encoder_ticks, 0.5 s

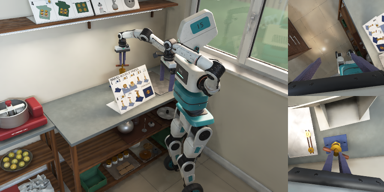R joints 127 22 122 67 -143 -70 -165, 400 -633 243, 0 0 -100, 99 11 0, 21. L joints 151 38 -111 104 140 -100 61, 333 167 452, 0 0 -100, 0 -100 0, 128. Torso joints 401. Base. Camera 956 1436 1222, -30 -80 -52, -94 33 5
3494,2293,3431,2807,418,1247,176,21,3768,2481,791,3226,3636,916,2741,128,401,0,0,2048

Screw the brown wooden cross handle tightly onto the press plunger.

3439,2283,3398,2805,494,1239,390,0,3765,2473,791,3220,3637,916,2741,128,400,0,0,2048
